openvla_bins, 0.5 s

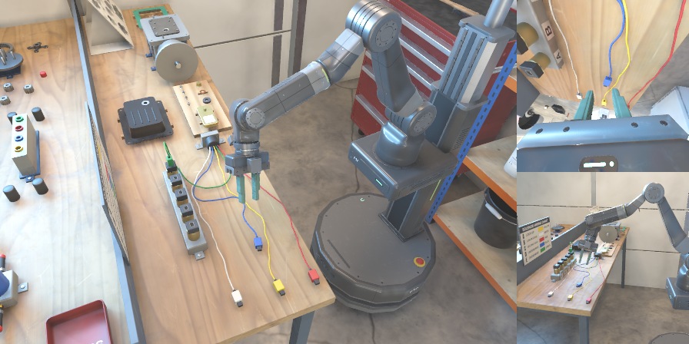R -26 67 1074, 3 97 25, 84 -16 52, 32. Base. Camera 932, 1 -70 -72

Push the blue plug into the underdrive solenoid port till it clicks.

142 172 133 98 195 125 74 128 128 128
